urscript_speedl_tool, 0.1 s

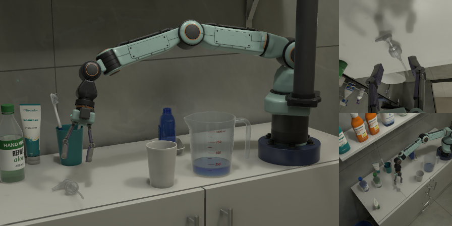R -220 391 1271, -13 91 -39, 95 23 22, 45. Camera 477, 0 23 97, 100 1 0

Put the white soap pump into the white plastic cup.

speedl(in_tool([0.000, 0.000, 0.000, 0.00, 0.00, 0.00]), a=5)
rq_move(130)
